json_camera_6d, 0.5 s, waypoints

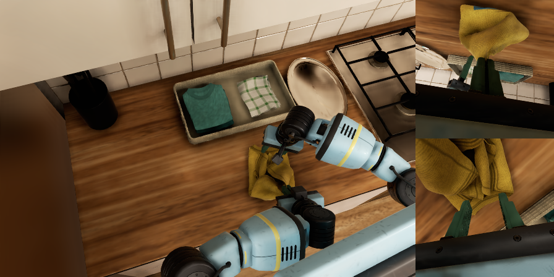R 207 40 1037, -14 39 91, -97 -25 -4, 44. L 226 147 922, -10 -25 96, -99 14 -7, 2. Base. Camera 1944, 1 -42 -91
{"right": {"position": [0.207, 0.040, 1.037], "rotation": [-0.214, 0.887, -0.410, -0.966, -0.253, -0.044], "gripper": 0.044}, "left": {"position": [0.226, 0.147, 0.922], "rotation": [0.118, 0.959, 0.259, -0.988, 0.140, -0.068], "gripper": 0.002}, "base": [0.000, 0.000, 0.000]}

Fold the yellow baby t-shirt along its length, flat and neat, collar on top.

{"right": {"position": [0.209, 0.044, 1.062], "rotation": [0.056, 0.906, -0.421, -0.995, 0.017, -0.097], "gripper": 0.049}, "left": {"position": [0.226, 0.147, 0.922], "rotation": [0.119, 0.959, 0.259, -0.988, 0.141, -0.068], "gripper": 0.000}, "base": [0.000, 0.000, 0.000]}
